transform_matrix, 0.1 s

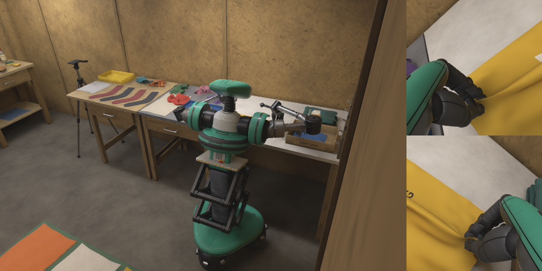R 518 -179 52, 2 7 -100, 100 -2 2, 0, tips 14 40 124, 20 52 126, 4 50 125, -13 47 122, -28 49 109. L 542 165 51, 0 -7 -100, -99 12 -1, 0, tips 15 -39 125, 25 -51 126, 4 -53 126, -13 -47 122, -28 -49 109. Base. Camera -1395 -652 1164, 74 42 -53, 46 -89 -5
right matrix: 0.017 1.000 0.022 0.518 0.997 -0.018 0.074 -0.179 0.075 0.021 -0.997 0.052; gripper: 0.000; thumb: 0.014 0.040 0.124; index: 0.020 0.052 0.126; middle: 0.004 0.050 0.125; ring: -0.013 0.047 0.122; little: -0.028 0.049 0.109
left matrix: -0.123 -0.992 0.004 0.542 -0.990 0.122 -0.067 0.165 0.066 -0.012 -0.998 0.051; gripper: 0.000; thumb: 0.015 -0.039 0.125; index: 0.025 -0.051 0.126; middle: 0.004 -0.053 0.126; ring: -0.013 -0.047 0.122; little: -0.028 -0.049 0.109
base: 0.000 0.000 0.000

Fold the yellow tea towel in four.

right matrix: 0.012 0.999 0.039 0.527 0.997 -0.015 0.077 -0.179 0.077 0.038 -0.996 0.081; thumb: 0.019 0.071 0.109; index: 0.019 0.032 0.117; middle: 0.005 0.042 0.121
left matrix: -0.124 -0.992 0.017 0.547 -0.990 0.123 -0.071 0.166 0.069 -0.026 -0.997 0.079; thumb: 0.019 -0.073 0.108; index: 0.019 -0.034 0.118; middle: 0.005 -0.043 0.121; ring: -0.013 -0.048 0.122; little: -0.027 -0.050 0.109
